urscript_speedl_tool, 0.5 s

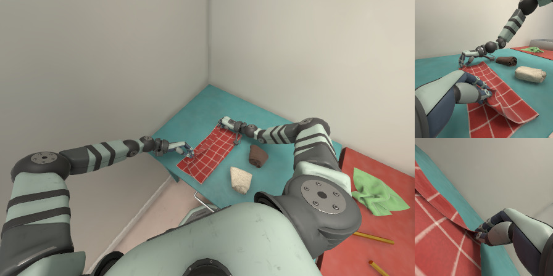R 72 670 504, -47 81 36, -65 -59 47, 0, tips 13 32 105, 18 41 105, 3 41 106, -11 38 103. L -85 614 275, 60 65 -47, -64 5 -76, 0, tips 15 -42 104, 17 -54 105, 3 -43 107, -10 -43 102. Base. Head -20 58. Camera 1490, 0 85 53, 100 0 0

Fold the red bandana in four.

speedl(in_tool([0.000, 0.009, -0.033, 0.36, 0.00, 0.02]), a=5) # right
rq_move(255) # right
set_thumb([0.000, 0.000, 0.000]) # right
set_index([0.000, 0.000, 0.000]) # right
set_middle([0.000, 0.000, 0.000]) # right
set_ring([0.000, 0.000, 0.000]) # right
speedl(in_tool([0.011, 0.001, 0.000, 0.00, 0.04, 0.00]), a=5) # left
rq_move(254) # left
set_thumb([0.000, 0.000, 0.000]) # left
set_index([0.000, 0.000, 0.000]) # left
set_middle([0.000, 0.000, 0.000]) # left
set_ring([0.000, 0.000, 0.000]) # left
set_base([0.000, 0.000, 0.000])
set_head([0.00, 0.00])
